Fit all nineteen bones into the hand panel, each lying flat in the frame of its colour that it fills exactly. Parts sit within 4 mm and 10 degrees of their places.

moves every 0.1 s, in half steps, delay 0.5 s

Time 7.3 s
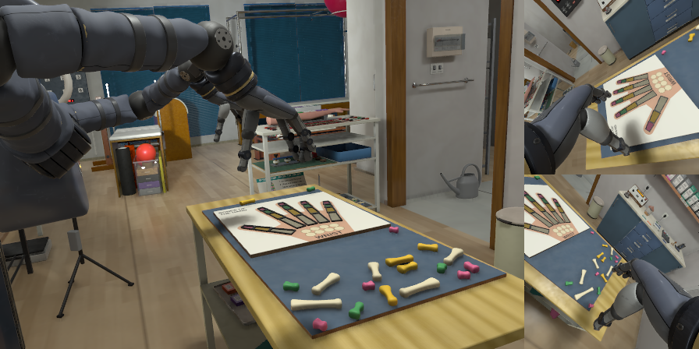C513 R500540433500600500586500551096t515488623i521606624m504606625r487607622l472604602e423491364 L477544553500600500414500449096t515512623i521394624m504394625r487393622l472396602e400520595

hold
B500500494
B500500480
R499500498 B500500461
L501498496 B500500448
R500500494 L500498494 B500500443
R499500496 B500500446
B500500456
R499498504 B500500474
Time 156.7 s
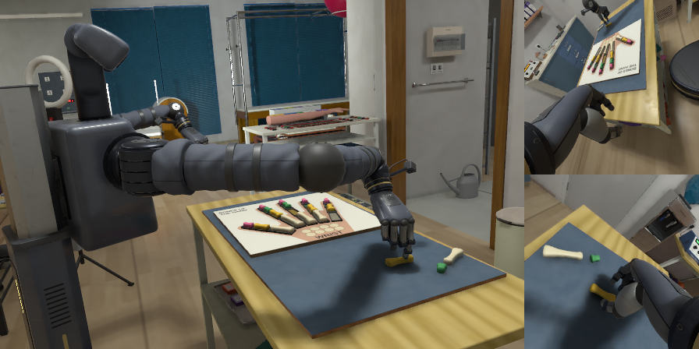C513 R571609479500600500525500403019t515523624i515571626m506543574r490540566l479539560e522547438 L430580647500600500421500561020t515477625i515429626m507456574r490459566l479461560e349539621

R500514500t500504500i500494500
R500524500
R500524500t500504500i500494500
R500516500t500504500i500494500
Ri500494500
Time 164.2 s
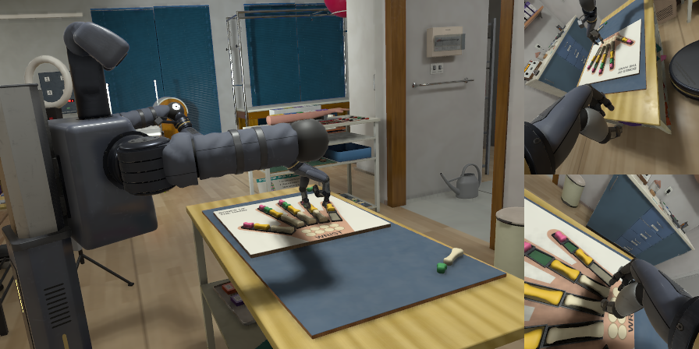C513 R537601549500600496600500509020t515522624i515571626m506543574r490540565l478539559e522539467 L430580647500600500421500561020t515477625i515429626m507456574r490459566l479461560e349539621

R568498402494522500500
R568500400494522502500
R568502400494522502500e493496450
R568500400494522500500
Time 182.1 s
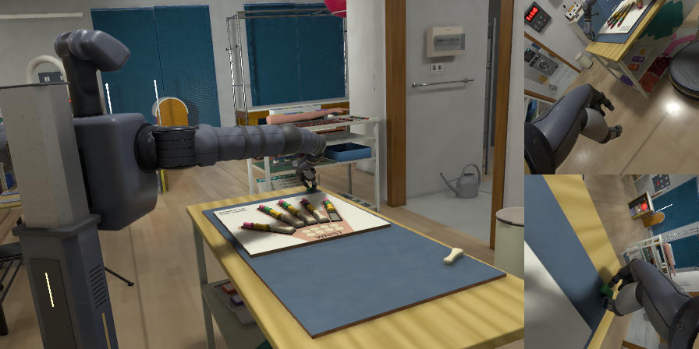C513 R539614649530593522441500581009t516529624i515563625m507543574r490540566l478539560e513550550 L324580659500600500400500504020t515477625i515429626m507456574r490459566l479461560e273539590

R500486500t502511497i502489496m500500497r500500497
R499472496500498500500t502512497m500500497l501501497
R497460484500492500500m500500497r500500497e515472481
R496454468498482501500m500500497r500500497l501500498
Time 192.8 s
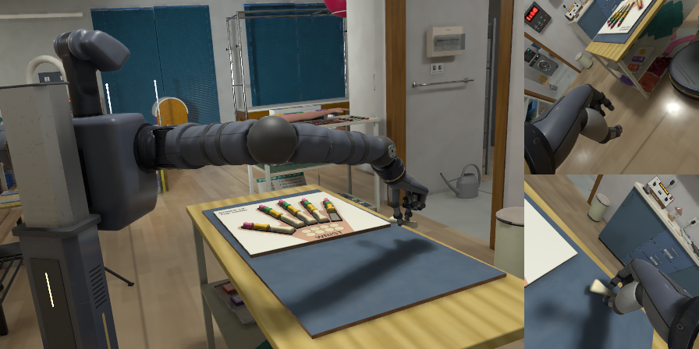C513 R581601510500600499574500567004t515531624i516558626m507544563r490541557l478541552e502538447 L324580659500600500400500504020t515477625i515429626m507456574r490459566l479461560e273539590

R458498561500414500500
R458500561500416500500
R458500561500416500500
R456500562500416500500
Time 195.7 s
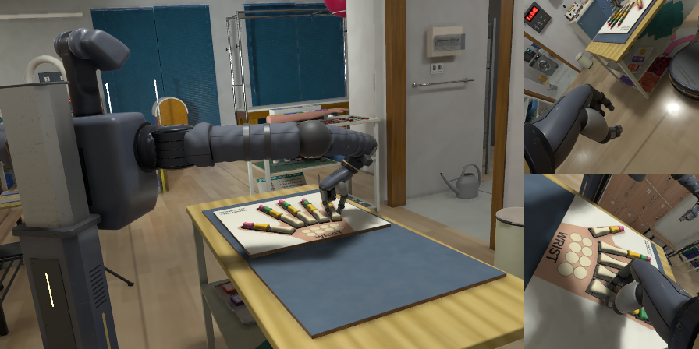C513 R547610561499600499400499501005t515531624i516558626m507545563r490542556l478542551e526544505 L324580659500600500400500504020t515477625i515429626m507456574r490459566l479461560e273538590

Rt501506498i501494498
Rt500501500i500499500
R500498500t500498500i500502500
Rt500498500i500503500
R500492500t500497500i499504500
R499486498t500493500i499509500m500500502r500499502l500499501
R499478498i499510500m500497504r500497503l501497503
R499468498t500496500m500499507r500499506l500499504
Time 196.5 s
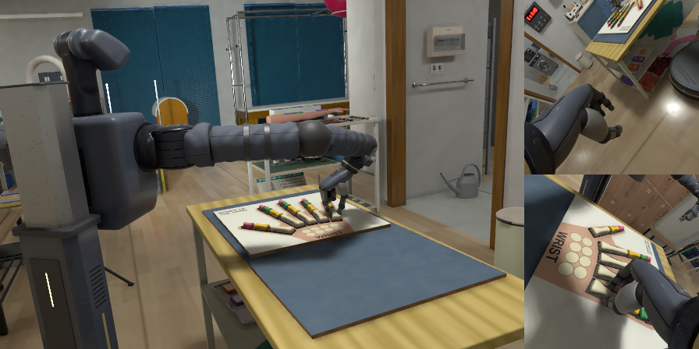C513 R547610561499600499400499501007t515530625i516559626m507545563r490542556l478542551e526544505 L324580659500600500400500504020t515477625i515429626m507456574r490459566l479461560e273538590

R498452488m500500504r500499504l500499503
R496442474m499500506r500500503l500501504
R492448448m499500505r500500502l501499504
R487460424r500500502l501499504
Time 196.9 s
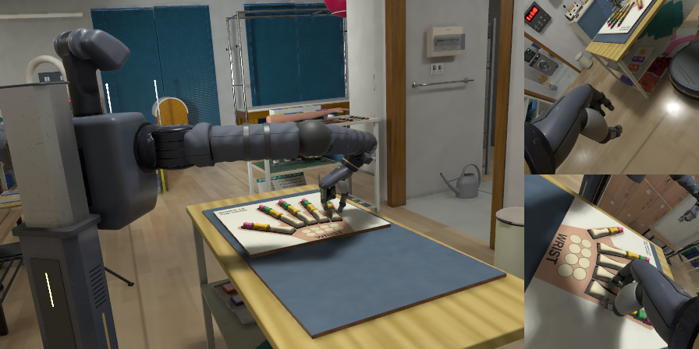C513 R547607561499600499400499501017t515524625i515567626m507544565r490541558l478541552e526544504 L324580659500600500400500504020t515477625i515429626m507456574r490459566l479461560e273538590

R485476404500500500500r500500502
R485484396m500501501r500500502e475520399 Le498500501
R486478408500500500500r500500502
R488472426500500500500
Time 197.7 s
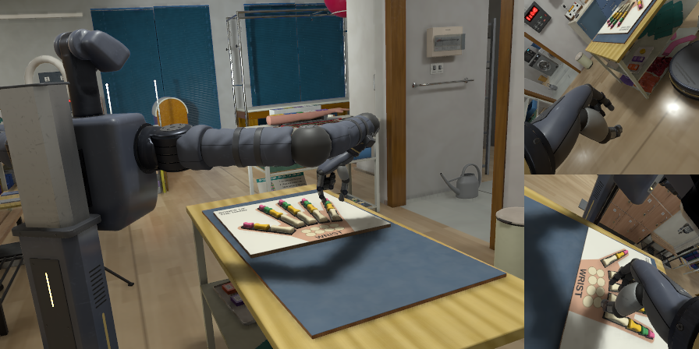C513 R542591533501600500400501501020t515523625i515571626m506543574r490540565l479539559e521545476 L324580659500600500400500504020t515477625i515429626m507456574r490459566l479461560e273538590

R493476456e477466467
R495488478e489486485
Re496496495
R502502499
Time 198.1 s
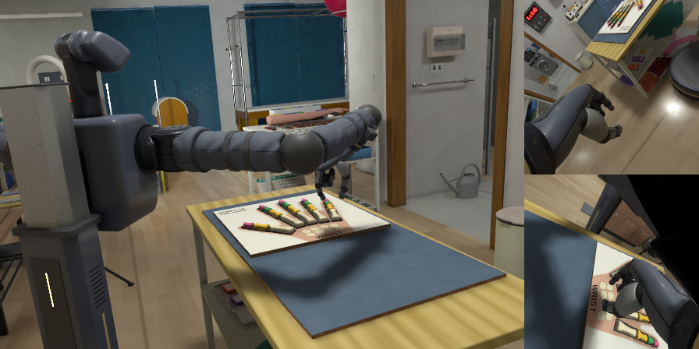C513 R539583517501600500400501501020t515523625i515571626m506543574r490540566l479539559e515541463 L324579659500600500400500504020t515477625i515429626m507456574r490459566l479461560e273538590

hold
hold
hold
hold
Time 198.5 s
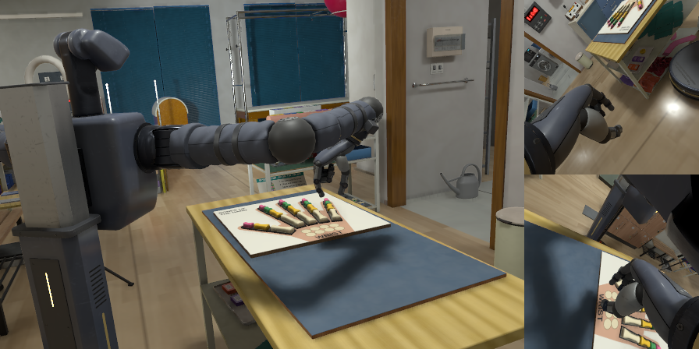C513 R538580511501600500400501501020t515523625i515571626m506543574r490540566l479539559e511537458 L324580659500600500400500504020t515477625i515429626m507456574r490459566l479461560e273539590

hold
hold
hold
hold
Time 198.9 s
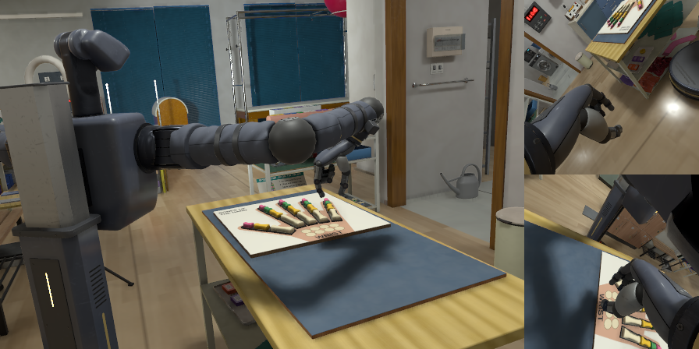C513 R538580511500600500400500501020t515523625i515571626m506543574r490540566l479539559e511537458 L324580659500600500400500504020t515477625i515429626m507456574r490459566l479461560e273539590

hold
hold
hold
hold
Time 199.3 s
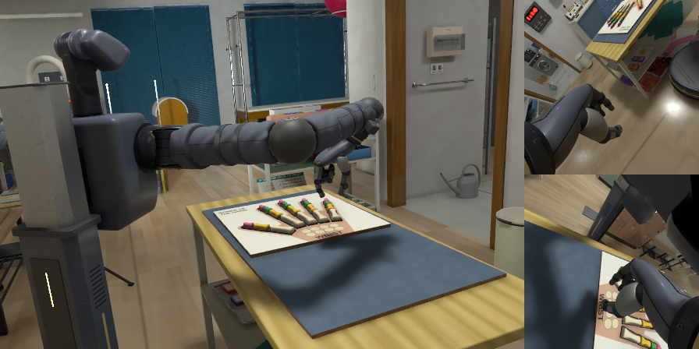C513 R538580511500600499400500501020t515523625i515571626m506543574r490540566l479539559e511537458 L324580659500600500400500504020t515477625i515429626m507456574r490459566l479461560e273539590

done
